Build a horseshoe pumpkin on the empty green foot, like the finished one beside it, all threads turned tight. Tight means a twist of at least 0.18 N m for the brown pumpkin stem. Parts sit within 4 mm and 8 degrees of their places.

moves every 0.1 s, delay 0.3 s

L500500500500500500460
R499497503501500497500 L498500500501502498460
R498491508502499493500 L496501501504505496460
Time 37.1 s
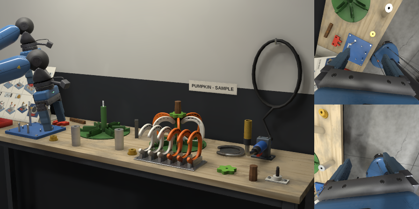C512 R408600623520598503477508403094e319556608 L370574716517598501473506404094e288546697

R496483517504498488500 L492502501507510493500
R493474526507497483500 L488503501510514490460
R490467532508497483500 L485504502512518489460
R488464536508496487500 L484505502513521489471
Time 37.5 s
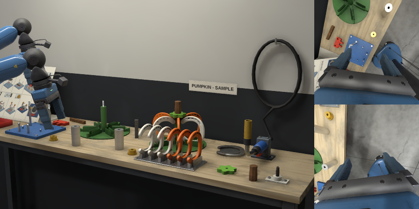C512 R408597626527596506479512403094e317556607 L369575717522598504468511406079e286547696

R489465536508495491500 L483505502513522491500
R489468533507495495500 L483506501514522493500
R491475526505496497500 L483507500514523496500
R494482518503497498500 L481508500514524499500
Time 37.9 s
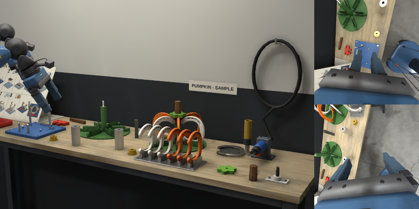C512 R403582640547587518488526404094e305554602 L363577717540591513447534423028e270553692

R496490511502498499500 L480507500514524500500
L480507500515523501500
R500499500 L480507500514522502500
L482507500513521503500
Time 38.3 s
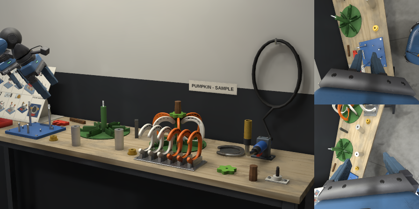C512 R400572651550583526495533406094e306554600 L354580717549586515426551455028e254556689

L486505500511517503500
L490504500507511502500
L495502500504506501500
hold
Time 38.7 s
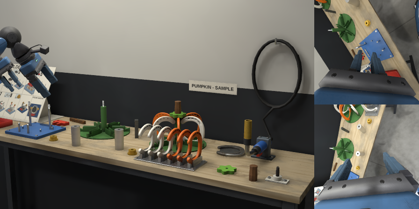C512 R400572651550583527495534406094e306554600 L346583717552584516416554493028e243556685

hold
hold
B501498500
B503494500
B506488499
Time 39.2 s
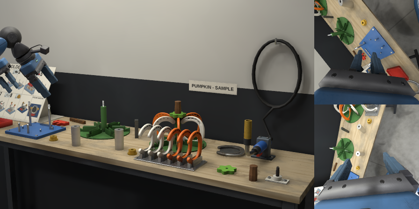C512 R400572651550583527495534406094e306554600 L344584717552584517415553502028e240555684

B508481499
B511475498
B514469498
B517464498
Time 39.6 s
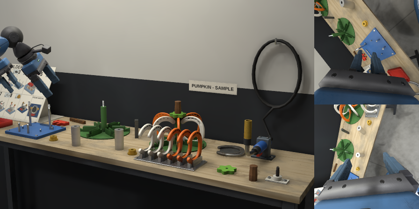C512 R403571650550582527495533406094e309554598 L347583716553583516415553502028e243555683

B519459498
B520455497
B522451497
B524447497
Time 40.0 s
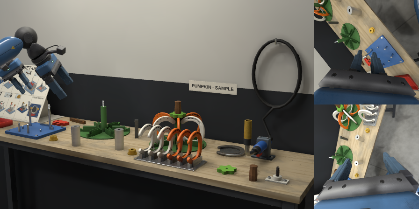C512 R418572642550583527495534406094e322554593 L363584709552584516415553503028e256555678

B526443496
B527441496
B528439496
B528437496
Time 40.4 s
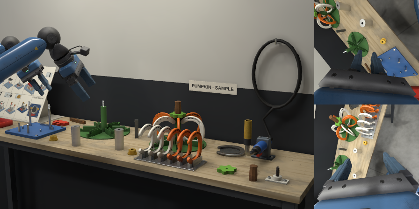C512 R441572632550583526494533406094e344554583 L387584699553584516415553503028e279555669

B529436496
B529436496
B529436496
B528437496
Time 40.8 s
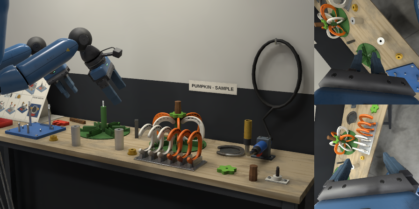C512 R470572617550583525492534406094e371554570 L416584685553584515415553505028e307555657

B528438497
B528440497
B526443496
B524446496
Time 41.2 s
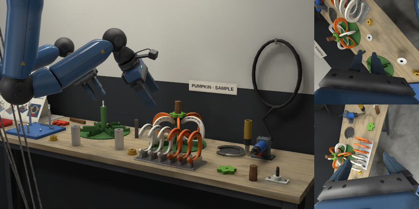C512 R498572603551583525491534406094e399554557 L445584671553584514415553506028e336555644

B523449497
B522453497
B519458497
B517463498
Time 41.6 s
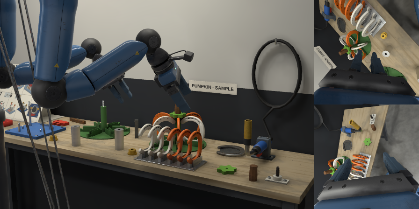C512 R524572590551583524490534406094e424554545 L472584659553584514415552507028e363555633

B514468498
B512474498
B509480499
B507486500
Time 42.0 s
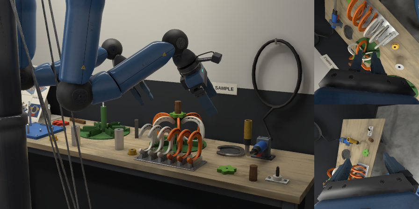C512 R542572580551583524490534406094e443554535 L490584649553584514415552507028e382555624

B504491500
hold
hold
hold
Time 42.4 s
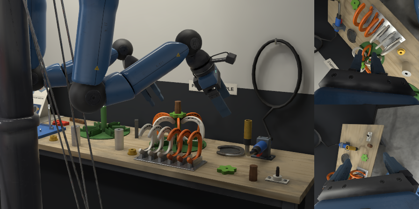C512 R550572575551583524489534406094e452554530 L499584645553584513415552507028e392555619

hold
hold
hold
hold
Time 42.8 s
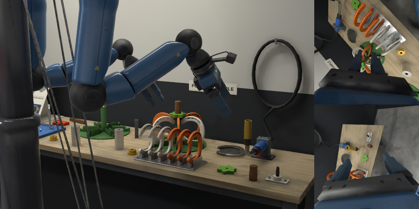C512 R550572576551583524489534406094e453554530 L498584645553584513415553507028e392555619

R500500500
hold
hold
L496504501503503501500
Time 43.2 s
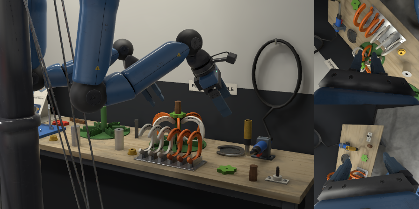C512 R550572575551583524489534406094e453554530 L499584645553584513415553507028e392555619

L491510501506506503500
L486516502510510505500
L483520503513513507500
L481523503516513510500
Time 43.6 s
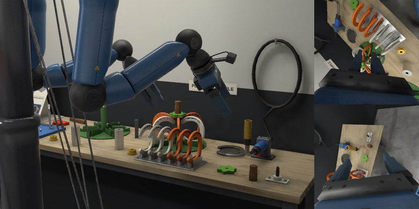C512 R550572576551583524489534406094e453554530 L497585646552584514415551512028e392555619

L481524504518511512500
L486522505519509513500
L491520506519506513500
L496515506515504511500
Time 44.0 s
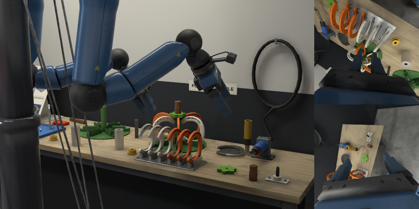C512 R550572575551583524489534406094e453554530 L491593647546586521414538534028e386555618

L499510505511502508500
L500506504508501505500
L500503502505500503500
L500502501503500502500
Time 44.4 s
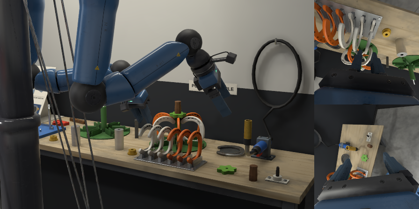C512 R550572575551583524489534406094e453554530 L486602649533585540414510550028e387555620

L500501501
hold
hold
L503506502500500501500
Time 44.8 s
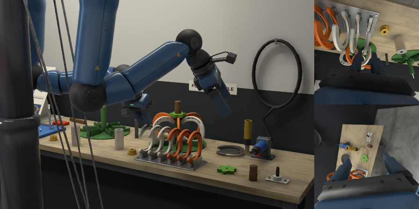C512 R550572575551583524489534406094e453554530 L487604650529583548414500551028e390555621

L506513505501501502500
L508519508
L509522510
L508518509
L505513507
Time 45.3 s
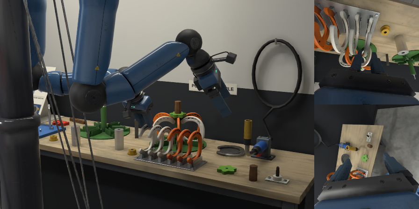C512 R550572575551583524489534406094e453554530 L488607651528583548414499552028e392555621

L502507504
hold
hold
hold
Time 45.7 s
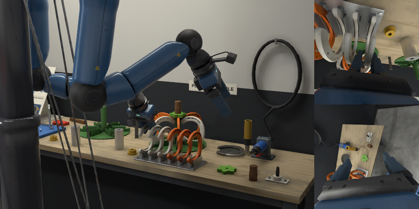C512 R550572575551583524489534406094e453554530 L491615655528583549414498552028e396556621

L500499500500500500472
hold
hold
L500500500
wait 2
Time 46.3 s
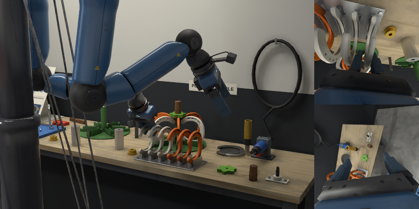C512 R550572575551583524489534406094e453554530 L491615656528583549414498552028e396556621

hold
hold
L500491500
L500482500
L499479500497501498500
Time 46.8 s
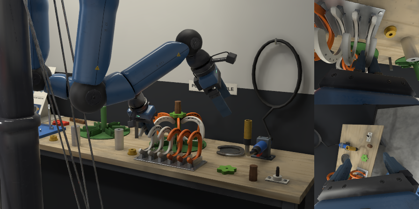C512 R550572575551583524489534406094e453554530 L491615656528583548414499552013e396556621

L497479503495502497500
L490481512493503495500
L483483523492502494500
L478484534494500494500
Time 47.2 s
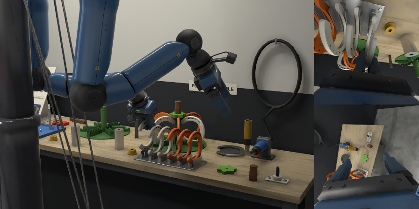C512 R550572576551583524489534406094e453554530 L491610656529584547415500552013e394556620

L476485542496499496500
L477487546499498498500
L481487549501497499500
L483489550502496499500
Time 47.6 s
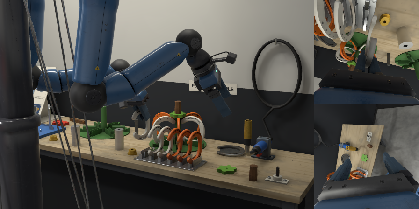C512 R550572575551583524489534406094e453554530 L485602666537585536417513554013e388555616

L483492551503496500500
L481495552503496502500
L480497552503495503500
L480499552504495503500
